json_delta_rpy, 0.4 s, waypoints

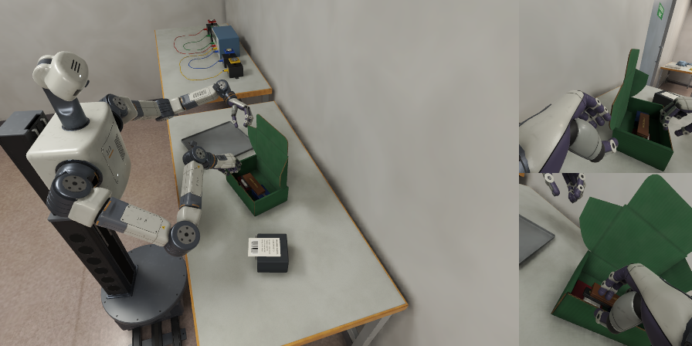R 521 114 914, 22 16 -96, 90 35 26, 22, tips 15 28 124, 24 65 125, 6 65 125, -10 40 66, -22 39 60. L 582 344 999, -7 -75 -66, -89 34 -29, 30, tips 15 -24 124, 21 -70 125, 4 -69 125, -13 -70 122, -28 -72 109. Base. Camera 538 -845 1807, 8 72 -69, 99 -11 0

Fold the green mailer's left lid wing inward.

{"right": {"position": {"x": -0.1, "y": 2.4, "z": -2.0}, "rotation": {"roll": -1.5, "pitch": 0.4, "yaw": 1.8}, "thumb": {"thumb_x": 0.1, "thumb_y": -0.2, "thumb_z": 0.0}, "index": {"index_x": 0.0, "index_y": 0.1, "index_z": 0.0}, "middle": {"middle_x": 0.0, "middle_y": 0.7, "middle_z": -0.7}, "ring": {"ring_x": 0.0, "ring_y": 0.0, "ring_z": 0.1}, "little": {"little_x": 0.2, "little_y": 0.0, "little_z": 0.1}}, "left": {"position": {"x": 35.8, "y": -18.7, "z": -28.6}, "rotation": {"roll": -15.5, "pitch": 6.4, "yaw": 0.2}, "thumb": {"thumb_x": 0.2, "thumb_y": 0.3, "thumb_z": 0.0}, "index": {"index_x": -0.6, "index_y": 0.8, "index_z": 0.0}, "middle": {"middle_x": 0.0, "middle_y": 0.2, "middle_z": -0.1}, "ring": {"ring_x": 0.0, "ring_y": -0.2, "ring_z": 0.0}, "little": {"little_x": 0.1, "little_y": -0.5, "little_z": 0.0}}}
